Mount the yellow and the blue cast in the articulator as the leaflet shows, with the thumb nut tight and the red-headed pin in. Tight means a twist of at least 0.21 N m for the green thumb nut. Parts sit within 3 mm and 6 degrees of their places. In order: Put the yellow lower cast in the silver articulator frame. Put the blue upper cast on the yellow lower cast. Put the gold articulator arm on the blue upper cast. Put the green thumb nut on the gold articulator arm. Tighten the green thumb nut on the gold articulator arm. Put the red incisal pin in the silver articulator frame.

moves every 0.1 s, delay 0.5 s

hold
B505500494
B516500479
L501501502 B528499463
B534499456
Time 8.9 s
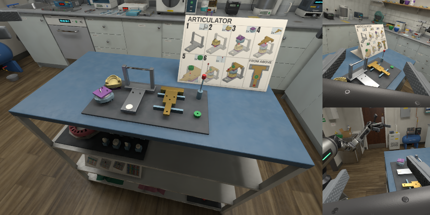C546 R560517296402507517516488598110e624559232 L421520339590507543543504410110e380560259

R501501501 L502500502 B531499460
B519499475
hold
L498499496
hold
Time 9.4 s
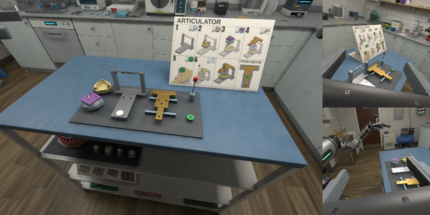C546 R560517296402507517516488598110e624559231 L421520339590507543543504410110e380560259

hold
hold
hold
hold
hold
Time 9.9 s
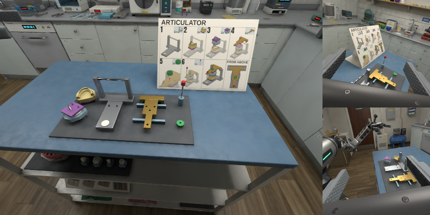C546 R560517296402507517516488598110e624559232 L421519339590507543543504410110e380560259

L500504500499503502473
L500510500498506504500
L499515501497509507500
L498520500496512509500
L497522500497513511500
L498523501497514511500
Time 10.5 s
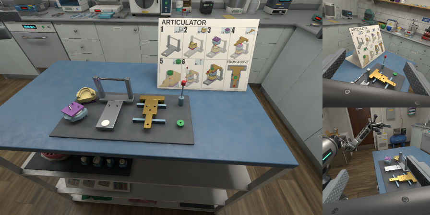C546 R560517296402507517516488598110e624559232 L421520339591508541541504409101e380559259

L498523502497514511500
L498523503498514512500
L499522504499514512500
L500522504499514512500
L500522505500514512500e511490523
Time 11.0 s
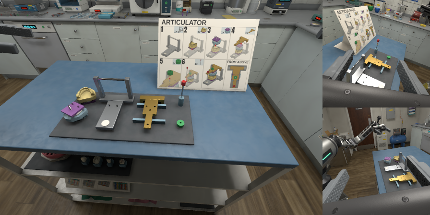C546 R560517296402507517516488598110e624559232 L420531339595526520520503402083e379551266

L499521506501514511500e508483520
L499520506501514511500e506478516
L500519507501513511500e505474513
L500518507502512510500e505473513
L499519508503512510500e507471514
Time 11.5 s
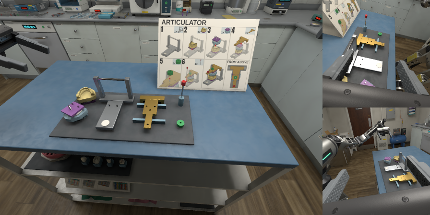C546 R560517296402507517516488598110e624559232 L420543341588546494492503400083e385547280

L499520509504513511500e511475517
L499520509504514511500e515481519
Re500499499 L499520510505514511500e518485519
L500519511505514511500e520489519
L500518512506514511500e520493518
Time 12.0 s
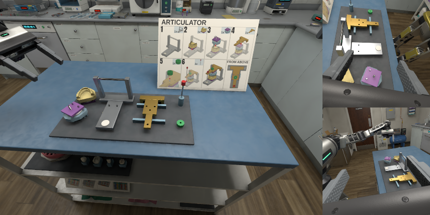C546 R560517296402507517516488598110e624559232 L419553345574563475467502406083e388533289

L501517512507514510500
L501517513507514510500
L501518513507515509500
L501517514508515508500
L501517514508514508500
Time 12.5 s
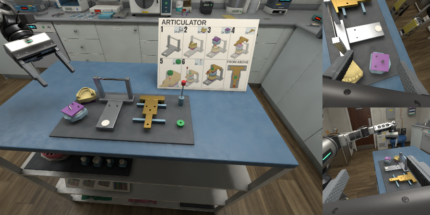C546 R560517296402507517516488598110e624558232 L419563351551578465442501418083e398525299

L502516514509514508500
L502516515510514507500
L502516515509514506500
L503516514508514505500
L503516511506512504500
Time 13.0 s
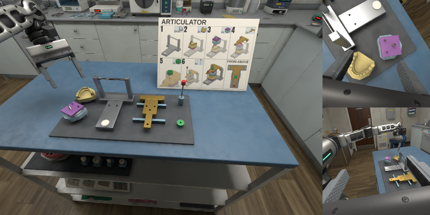C546 R560517296402507517516488598110e624558232 L419572358530589466424501435083e406525304

L503515507503509502500
L501511503501505500500
hold
L500500500
hold
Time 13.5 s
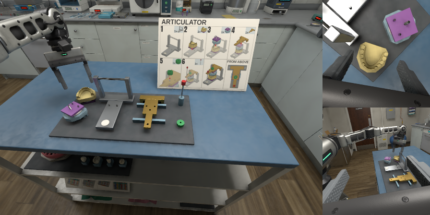C546 R560517296402507517516488598110e624558232 L421581366511596475408500460083e411527307

hold
L500506500
L500516499
L501522499500501500500
L501521499
L501517498
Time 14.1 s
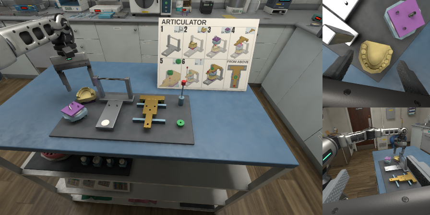C546 R560517296402507517516488598110e624558232 L422584366509597476407500464083e413528308

L500515498
L500511499
L501507500
hold
hold
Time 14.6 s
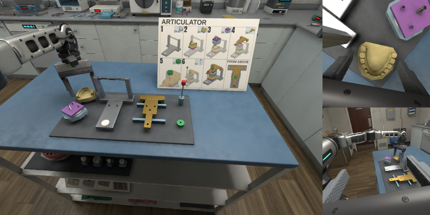C546 R560517296402507517516488598110e624558232 L422592366509597476406500465083e413532308

L499500499500500500460
L499500499500500500460
L500500500500500500460
L500500500500500500490
L500500500500500500490
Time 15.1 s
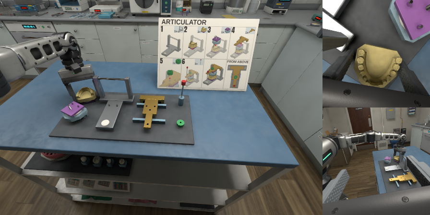C546 R560517296402507517516488598110e624558232 L422597366509597476406500465083e413534308

L500500500500500500490
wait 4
L500494500500495500500
L500488500500489500500
L501484500500485500500
L501483500500484500500
L501483499500483500500
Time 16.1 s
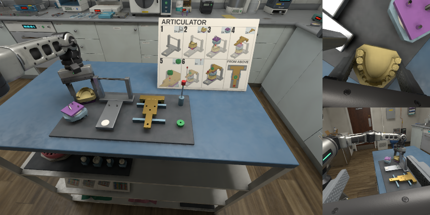C546 R560517296402507517516488598110e624558232 L422597365509597476406500465071e412534307

L500483498500481500500
L499483497500481499500
L499483497500481499500
L499483496500481500500
L499483495500481500500
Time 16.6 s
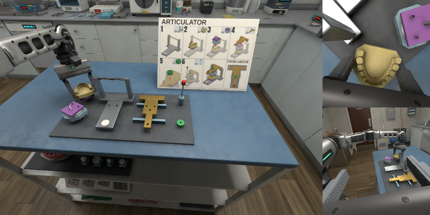C546 R560517296402507517516488598110e624558232 L422590365515597479419500441071e408531305

L499484494500482500500
L500484493500482500500
L500486492500481500500
L500486491500481500500
L501487490500481499500
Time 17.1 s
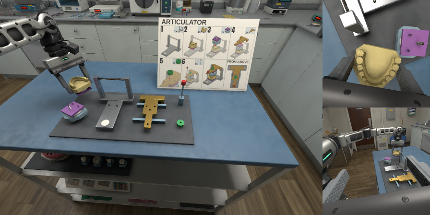C546 R560517296402507517516488598110e624558232 L422581363522597486446500416071e399527299

L502488489500481499500
L504490488499481500500
L506493487499481500500e488496485
L508496487500482500500e488497484
L510498488500482500500e490497485
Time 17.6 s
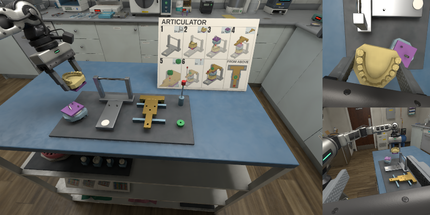C546 R560517296402507517516488598110e624558232 L422574359525597494475500403071e392525293

L512501490500481500500
L513503492500481500500
L513504494500481500500
L514506495500481499500
L515507496499481499500
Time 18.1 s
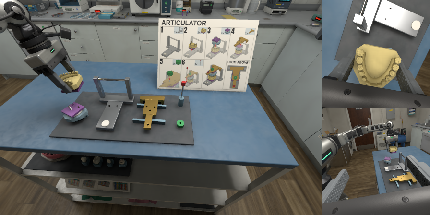C546 R560517296402507517516488598110e624559232 L426570352526597504514500401071e384524283

L514507497499481500500
L514506498500481500500
L514507499500481500500
L514507500500481500500
L514508500500482500500
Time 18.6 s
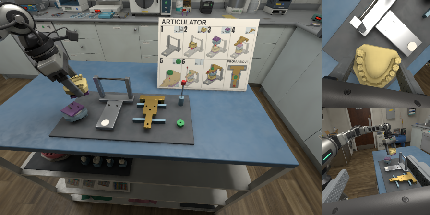C546 R560517296402507517516488598110e624558232 L433573349523597513549500413071e382524280

L514508500500482500500
L514508501500481500500
L514508501500481500500
L513509502500481500500
L512509502500481500500
